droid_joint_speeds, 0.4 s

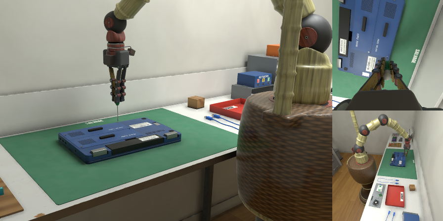R joints -26 30 29 74 0 47 -78, 624 289 136, -1 0 -100, 97 25 -1, 13. Torso joints 266. Base. Camera -498 965 448, 74 -61 -27, -63 -78 2

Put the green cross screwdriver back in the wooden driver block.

[0.00, -0.01, 0.01, 0.01, 0.00, -0.01, 2.00, 1.00, 0.000, 0.000, 0.000, 0.000]
